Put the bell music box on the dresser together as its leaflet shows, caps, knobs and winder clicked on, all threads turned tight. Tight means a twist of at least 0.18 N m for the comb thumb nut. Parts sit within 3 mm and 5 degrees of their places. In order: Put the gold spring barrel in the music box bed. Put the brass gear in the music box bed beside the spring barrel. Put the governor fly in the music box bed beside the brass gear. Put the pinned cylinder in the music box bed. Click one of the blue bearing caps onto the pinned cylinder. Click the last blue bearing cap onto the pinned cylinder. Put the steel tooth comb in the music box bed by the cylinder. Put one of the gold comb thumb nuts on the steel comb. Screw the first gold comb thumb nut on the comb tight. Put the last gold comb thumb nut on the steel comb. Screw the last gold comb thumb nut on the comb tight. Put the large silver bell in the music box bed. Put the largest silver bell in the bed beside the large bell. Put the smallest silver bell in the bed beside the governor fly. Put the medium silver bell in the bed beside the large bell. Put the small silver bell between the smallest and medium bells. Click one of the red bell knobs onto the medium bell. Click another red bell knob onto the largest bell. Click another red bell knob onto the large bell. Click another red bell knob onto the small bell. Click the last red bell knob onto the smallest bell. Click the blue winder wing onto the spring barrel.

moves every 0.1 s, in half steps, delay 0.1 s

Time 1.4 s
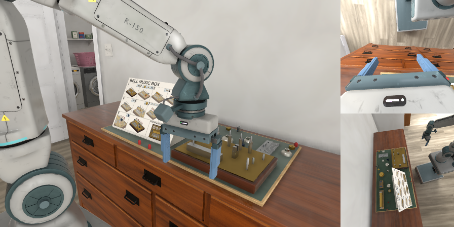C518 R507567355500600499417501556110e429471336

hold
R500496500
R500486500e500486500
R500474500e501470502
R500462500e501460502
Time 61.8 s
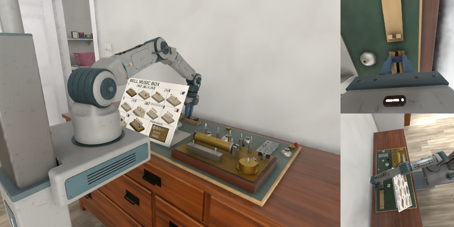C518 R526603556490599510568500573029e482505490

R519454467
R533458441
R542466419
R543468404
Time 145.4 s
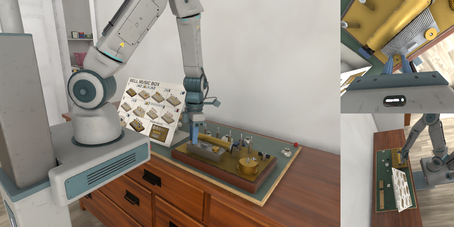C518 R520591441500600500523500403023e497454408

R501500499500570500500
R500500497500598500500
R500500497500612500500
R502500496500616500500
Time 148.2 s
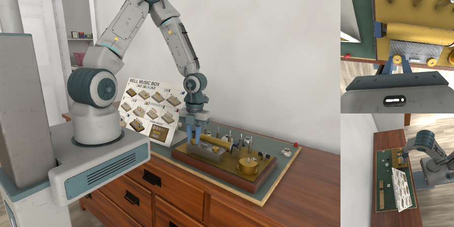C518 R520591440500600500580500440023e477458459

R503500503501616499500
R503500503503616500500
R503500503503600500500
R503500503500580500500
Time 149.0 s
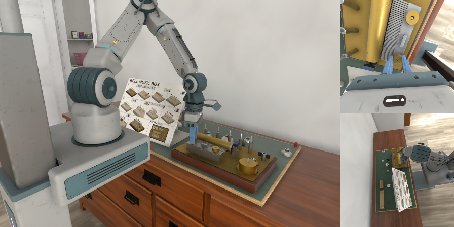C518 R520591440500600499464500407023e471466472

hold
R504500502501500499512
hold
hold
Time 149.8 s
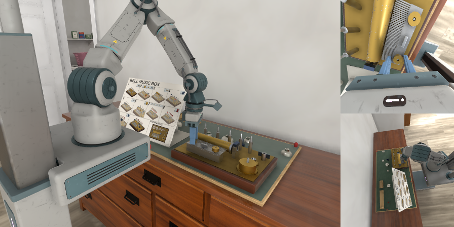C518 R520591441500600500474500403035e472465471

R499500499499392499500
R500500500499390499500
R500500500500390500500
R500498500500388500500
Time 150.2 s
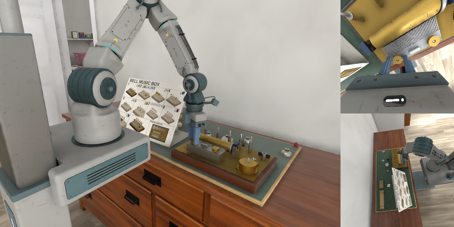C518 R520591441500600500547500412035e475460463

R500498500499388499500
R500500500499388499500
R500500500500390500500
R500500497499390501500
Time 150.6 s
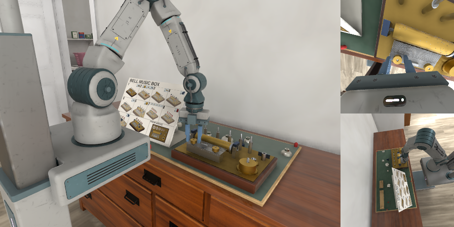C518 R520591441501600500597499477035e479456455

R499500499500388500500
R499500501500388500500
R500500500500390500500
R500500500499390499500
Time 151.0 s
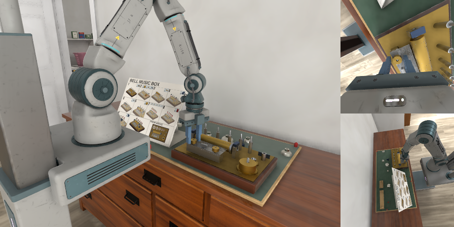C518 R520591441500600500582500557035e482453446

R499500499499390499500
R499500499500390500500
R500500500499388501500
R501500499499388501500
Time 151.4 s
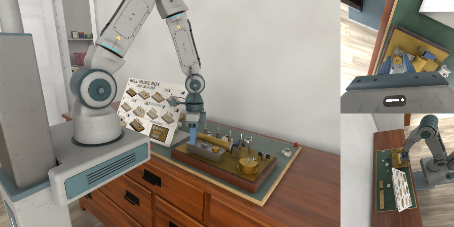C518 R520591441500600500514500599035e485451438

R500500500500390500500
R500500500500390500500
R499500499500390500500
R500500500500390500500
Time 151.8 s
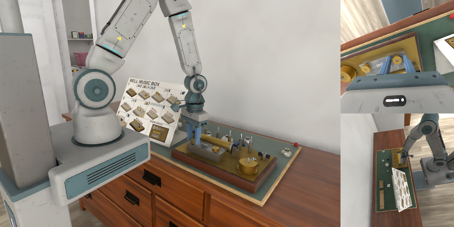C518 R520591441500600500435500576035e488451432

R500500497500390500500
R499500499500390500500
R500500500500390500500
R500500500500390500500
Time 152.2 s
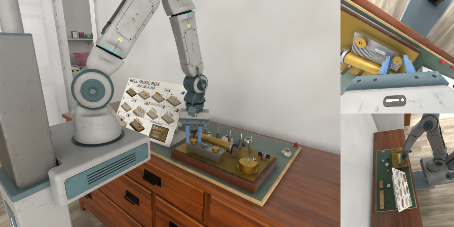C518 R520591441500600500400500504035e491451425

R500500500500390500500
R499500499499390499500e508504476
R499500499499390499500
R500500500499390501500
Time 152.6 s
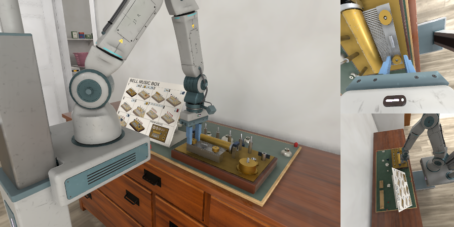C518 R520591441500600500430500428035e493452418

R501500499499402501500
R501500499500422500500
R499500501501446501500
R499500501501466501500
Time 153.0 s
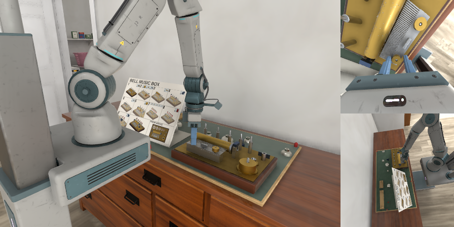C518 R520591441500600500495500400035e496453412

R500500500500482500500
R500500500
hold
hold
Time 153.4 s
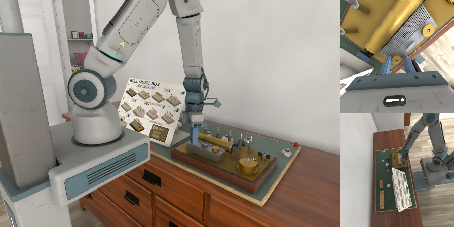C518 R520591441500600500512500401035e497453410

R500500500500500500465
hold
hold
hold
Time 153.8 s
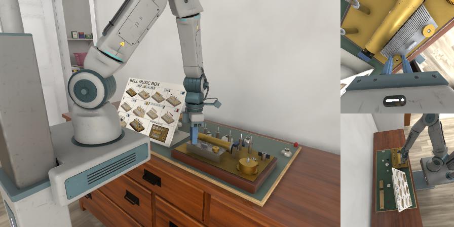C518 R520591441500600500512500401024e497453410

R500500497500508500500
R500500497500528500500
R499500499500554500500
R499500499500584500500
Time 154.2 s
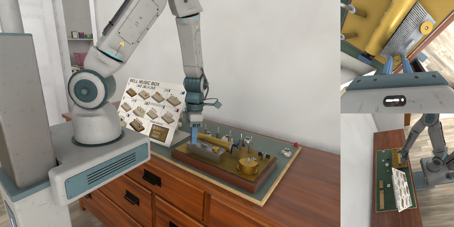C518 R520591441500600500498500400024e497453411

R500500497500608500500
R500500497500616500500
R500500497500618500500
R500500497500618500500
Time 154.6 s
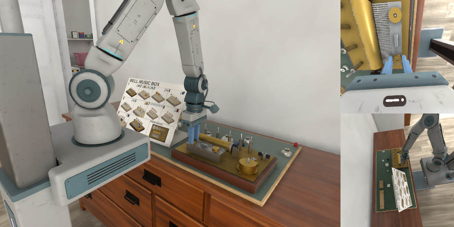C518 R520591441500600500429500430024e494452417

R500500497499618499500
R500500497499618499500
R500500497500618500500
R500500497500616500500
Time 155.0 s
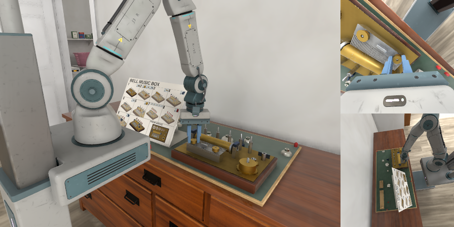C518 R521592441500600500400500510024e491451424

R497500497500616500500e482500540
R497500497500618500500
R497500497500618500500
R497500497500618500500
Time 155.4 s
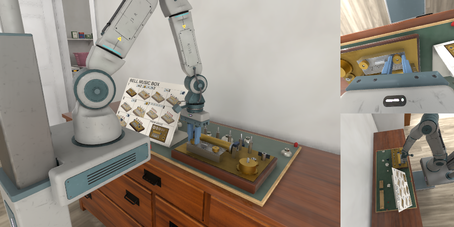C518 R521592441501600500443500582024e488451432

R499500499501618501500
R497500500501618501500
R497500500501616501500
R497500500501616501500
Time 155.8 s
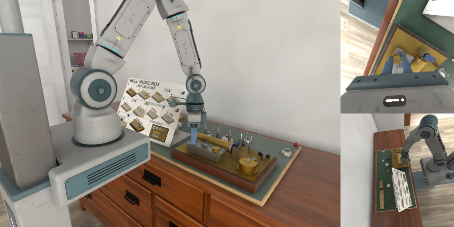C518 R521592441500600500526500597024e485452439

R497500500501616501500
R499500501501616501500
R499500501500612500500
R499500501500598500500
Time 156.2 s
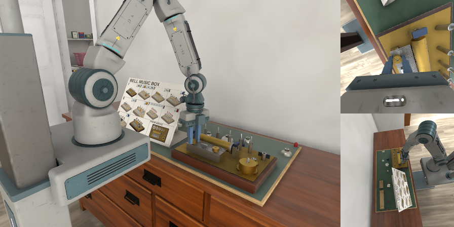C518 R520592440500600500590500544024e482453447

R499498501500580500500
R500498503500560500500
R500498503501544499500
R500498503501536499500
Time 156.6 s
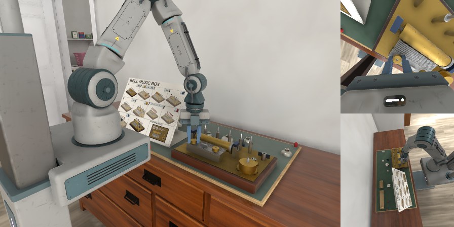C518 R520592440500600499599500490024e479456453

R500498503501536501500
R500498503500536500500
R500498503500536500500
R500498503501536499500
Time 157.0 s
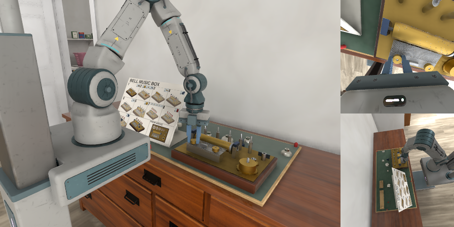C518 R520592440500600499593500463024e478457456

R500498503501536499500
R500498503500536500500
R500498503501536501500
R500498503501538501500
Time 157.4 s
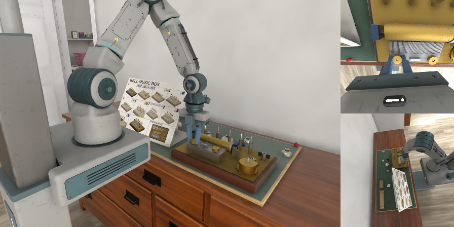C518 R520592440500600499580500439024e477458459

R500498503501534501500
R500498503501526499500
R500500500500490500500
hold
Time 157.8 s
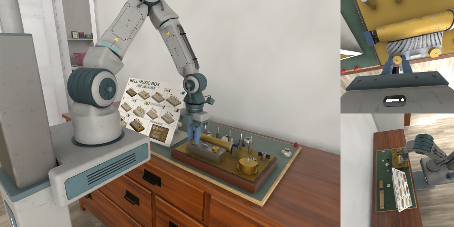C518 R520592440500600500567499425024e476459461

hold
hold
hold
R500500500500516500500
R499500501500532500500
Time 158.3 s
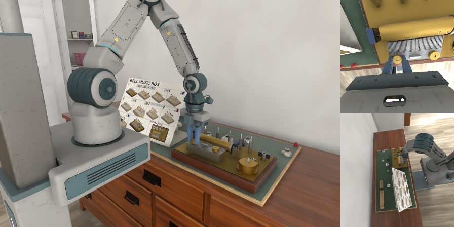C518 R520592440500600499572500431024e476459461

R499500501500540500500
R500500500500486500500
hold
hold
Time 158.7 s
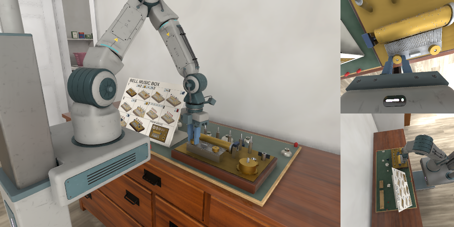C518 R520592440500600499565499424023e476459462

hold
hold
R500500500500500500515
hold
hold
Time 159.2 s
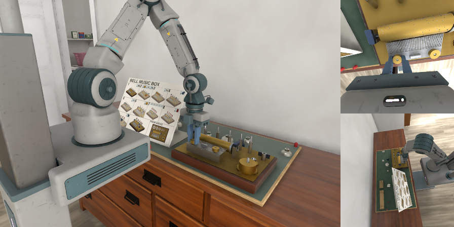C518 R520592440500600499569500428025e476459461

hold
R500490500
R500472500
R503458506500498500500
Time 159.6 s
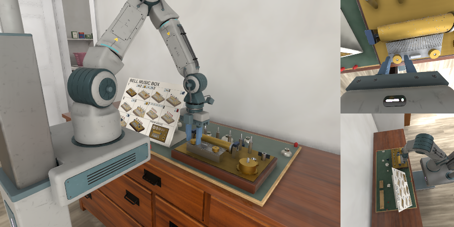C518 R520591440500600499569500428038e476459461

R509452522500494500500
R521450543500488500500
R533454570500480500500
R540456585500476500500
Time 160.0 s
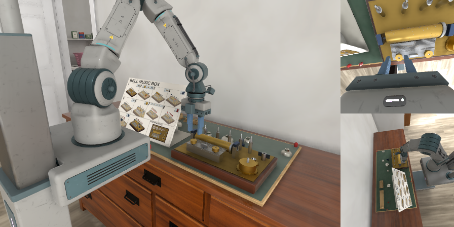C518 R523581445500600500572500431038e467455461

R541458593500474500500
R539456594500472500500
R538454595500470500500
R534456597500468500500
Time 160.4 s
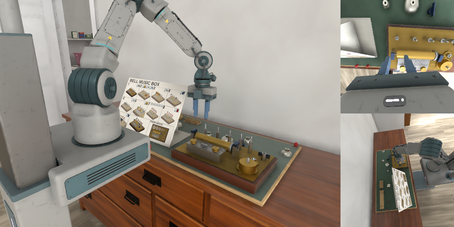C518 R531571464500600499584499446038e463457465

R529456598500466500500
R525464599503466500500
R518478597503464500500
R512494594500464500500
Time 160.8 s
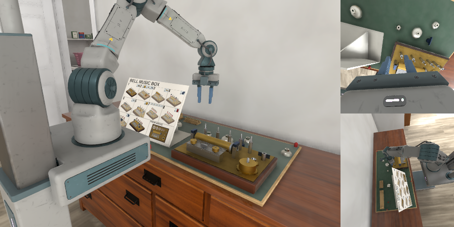C518 R538562486500600499595500468038e463460469

R505504592500462500500
R497518589501462499500
R489536583501462499500
R481550577501462499500
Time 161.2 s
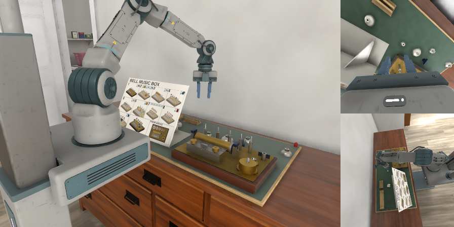C518 R539563506500600499600500496038e465467475

R474554572500460500500e498540534
R464554565500460500500e494538532
R456554562501462501500
R449552554503462500500
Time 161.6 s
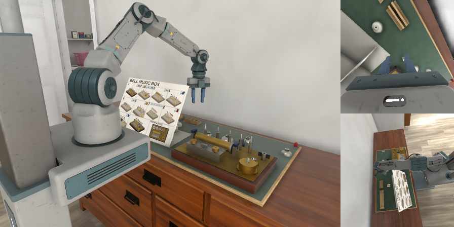C518 R534575521500600499597500526038e465475483

R442554547501462499500
R431558541500462500500
R423560537500462500500
R429558529500466500500
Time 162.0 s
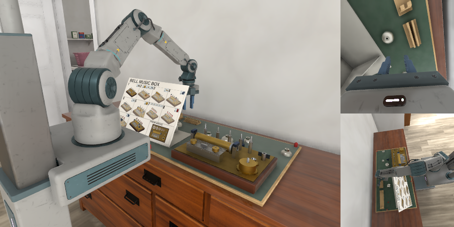C518 R521587532500600500585500552038e462480487

R441552518500474500500
R460542509500484500500
R483530505500492500500
R497518500
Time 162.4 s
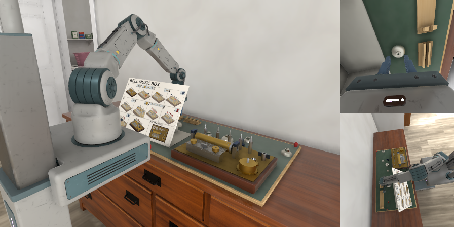C518 R508598537500600499573500568038e457484490

hold
hold
hold
hold
R508512500
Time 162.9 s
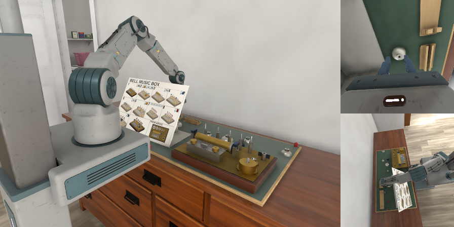C518 R508600537500600499572500569038e457485491

R516526499
R513532499
R504528499
R501514499503500500500
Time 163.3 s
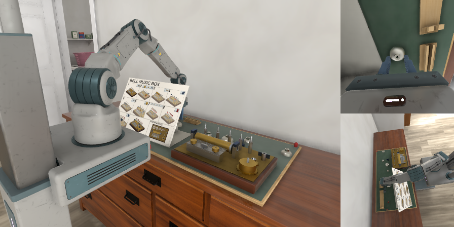C518 R510605537500600499572500569038e460489492

hold
R501500499
hold
hold
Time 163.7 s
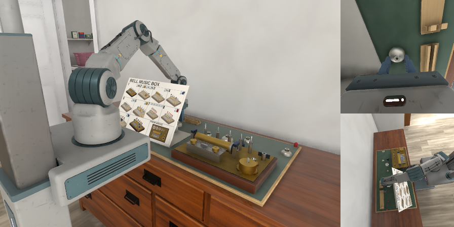C518 R510607537500600501572500569038e461489492

hold
R500500500500500500462
hold
hold
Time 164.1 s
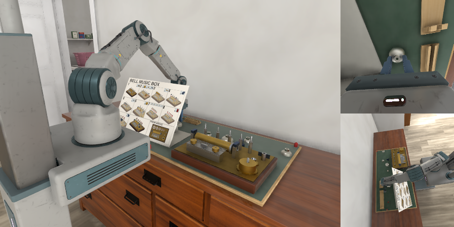C518 R510607537500600501572500569017e461489492

hold
R501490499
R503474497
R515462492500498500500
R536458481500494500500
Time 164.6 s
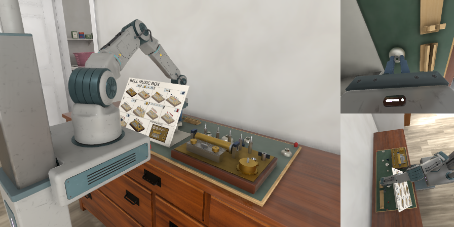C518 R510604537500600501572500569016e460488492

R561462466500490500500
R579462453500488500500
R584464440500484500500
R581462435500484500500
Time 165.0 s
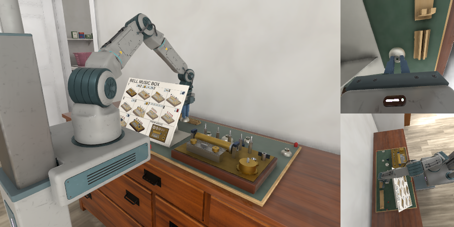C518 R522596530500600500567500574016e467483487

R576464426499484499500
R569464421499482499500e537474464
R561464415500482500500e533470459
R554462411500482500500
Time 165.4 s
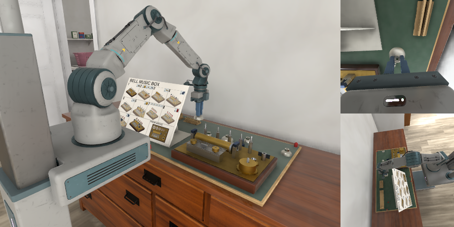C518 R539588514500600500557500582016e477477479

R544464403499482499500
R535464401499482499500
R525464399499482501500
R516464396499482501500
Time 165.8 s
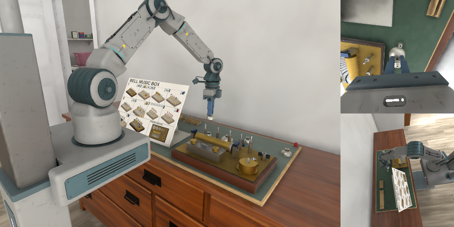C518 R548580494501600500545499589016e482468468

R508466396500484500500
R499466404500486500500
R496478415500488500500
R493500430499490499500
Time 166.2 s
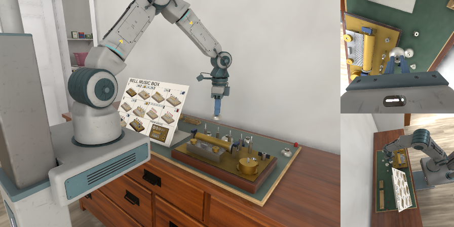C518 R550573472500600501534499594016e483459455

R494526452497492500500
R496544474
R499546490
R500534497
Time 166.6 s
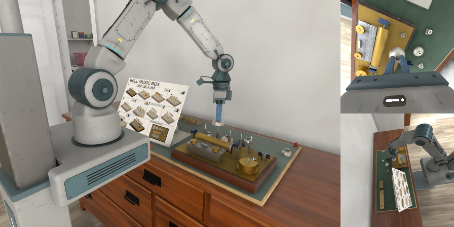C518 R549577461500600500528500596016e485457450

R500518500
hold
hold
hold
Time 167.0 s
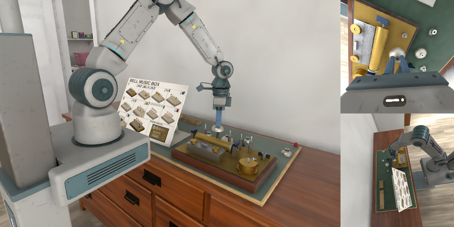C518 R549582460500600500529500596016e488460451

R500500500
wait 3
R501500499
R506502497
R506506497
R503508497
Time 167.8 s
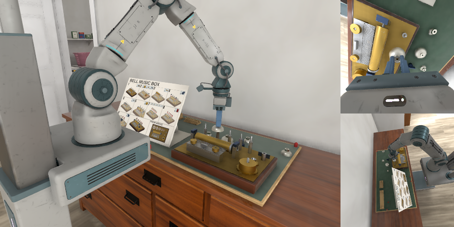C518 R550582460500600500529500596016e488460451

R500510500
R500512500
R500512500
R500512500
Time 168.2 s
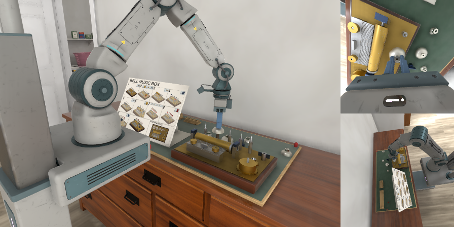C518 R550584460500600500529500596016e490461452

R500510500
R500510500
R500510500
R500512500
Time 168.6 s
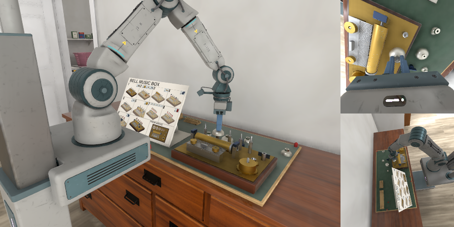C518 R550587460500600500529500596016e491462452

R500512500
R500508500
R500500500
hold
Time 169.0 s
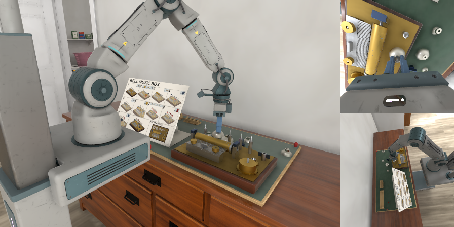C518 R550588460500600500529500596016e492463453

hold
hold
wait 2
R500500500500500500522
hold
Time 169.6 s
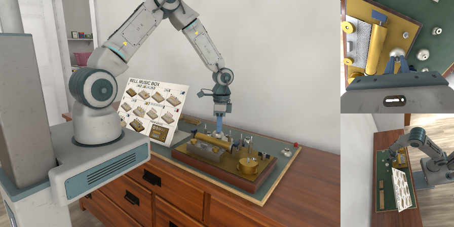C518 R550588460500600500529500596016e492463453

hold
hold
R500496500
R500482500
R500464500
